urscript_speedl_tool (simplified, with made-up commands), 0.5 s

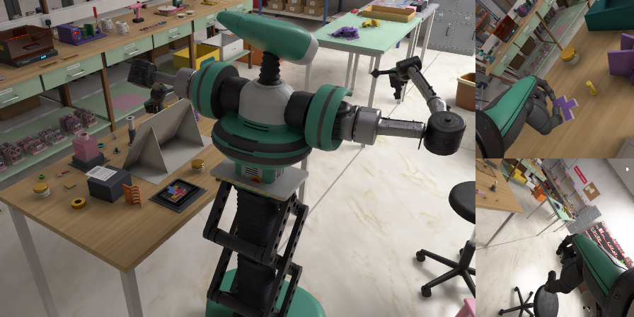R 584 664 1518, 20 94 26, 4 -27 96, 24, tips 16 20 106, 17 74 108, 6 43 74, -10 40 66, -22 39 60. L -390 957 1891, 0 100 0, 53 0 -85, 4, tips 18 -33 106, 19 -59 108, 7 -44 63, -10 -41 57, -21 -41 52. Base. Camera 1004, 0 53 85, 100 0 0

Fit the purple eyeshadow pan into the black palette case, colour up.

right: speedl(in_tool([0.000, 0.000, 0.000, 0.00, 0.00, 0.00]), a=5)
right: rq_move(190)
right: set_thumb([0.000, 0.000, 0.000])
right: set_index([0.000, 0.000, 0.000])
right: set_middle([0.000, 0.000, 0.000])
right: set_ring([0.000, 0.000, 0.000])
right: set_little([0.000, 0.000, 0.000])
left: speedl(in_tool([0.164, 0.058, -0.180, 0.10, -0.05, 0.53]), a=5)
left: rq_move(255)
left: set_thumb([0.000, 0.000, 0.000])
left: set_index([0.000, 0.000, 0.000])
left: set_middle([0.000, 0.000, 0.000])
left: set_ring([0.000, 0.000, 0.000])
left: set_little([-0.001, -0.003, -0.002])
set_base([0.000, 0.000, 0.000])
